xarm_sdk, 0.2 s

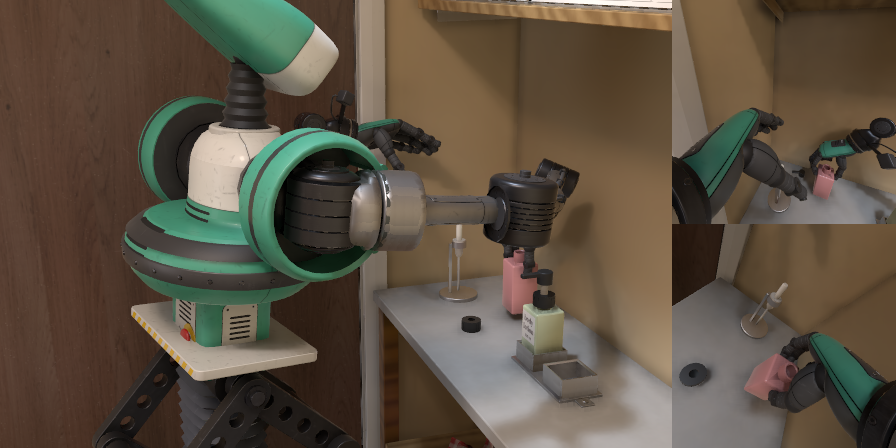R 613 26 105, 0 0 -100, 34 94 0, 47, tips 15 15 124, 24 77 125, 7 77 125, -10 41 58, -21 40 53. L 480 175 304, 50 -59 -63, -87 -34 -36, 96, tips 15 12 123, 21 -106 124, 4 -106 125, -13 -107 122, -28 -104 102. Base. Camera -474 -1121 652, 49 83 -28, 86 -51 -3
right.set_servo_cartesian([612.7, 25.9, 104.6, 180.0, 0.1, 160.2])
right.set_gripper_position(419)
right.move_thumb(15.0, 14.5, 124.4)
right.move_index(24.1, 76.8, 125.2)
right.move_middle(6.6, 76.9, 125.4)
right.move_ring(-9.7, 40.6, 58.0)
right.move_little(-21.5, 40.4, 52.5)
left.set_servo_cartesian([479.8, 174.7, 303.6, -150.0, -43.1, -90.2])
left.set_gripper_position(850)
left.move_thumb(15.0, 12.0, 123.1)
left.move_index(21.1, -105.6, 124.2)
left.move_middle(4.0, -106.2, 125.3)
left.move_ring(-12.6, -106.9, 121.5)
left.move_little(-28.1, -104.4, 102.2)
base.move(0.0, 0.0, 0.0)

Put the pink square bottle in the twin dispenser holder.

right.set_servo_cartesian([609.0, 13.6, 134.0, 179.5, 0.2, 152.3])
right.set_gripper_position(287)
right.move_thumb(16.1, 29.1, 122.4)
right.move_index(23.4, 69.1, 124.2)
right.move_middle(6.3, 69.1, 123.6)
right.move_ring(-9.8, 41.0, 57.5)
right.move_little(-21.4, 41.1, 51.6)
left.set_servo_cartesian([479.2, 174.4, 304.0, -150.0, -43.1, -90.2])
base.move(0.3, -0.1, 0.0)
